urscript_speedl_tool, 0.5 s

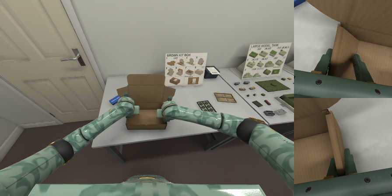R 111 576 351, -1 90 43, 100 1 0, 9. L -101 551 358, -1 90 44, 100 1 0, 46. Base. Head 0 49. Camera 1400, 0 75 66, 100 0 0

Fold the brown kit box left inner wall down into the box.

speedl(in_tool([0.000, 0.000, 0.000, 0.00, 0.00, 0.00]), a=5) # right
rq_move(239) # right
speedl(in_tool([-0.016, -0.022, 0.030, 0.00, 0.00, -0.01]), a=5) # left
rq_move(210) # left
set_base([0.000, 0.000, 0.000])
set_head([0.00, 0.00])
